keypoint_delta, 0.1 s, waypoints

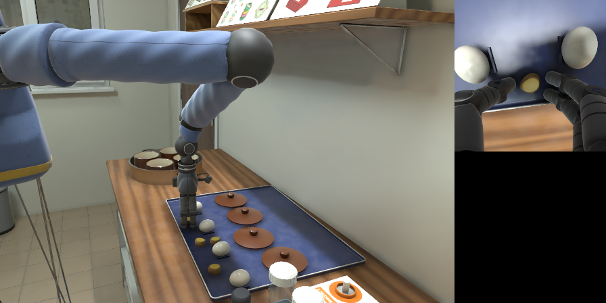R -129 573 1067, 0 100 -1, 15 -1 -99, 46, tips 0 -35 176, 15 33 178, -15 34 178. Base. Camera 599, 0 29 96, 100 -2 0

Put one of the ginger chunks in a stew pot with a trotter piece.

R500500500501500496499500505t500500500i500499500m500500500 B500500500
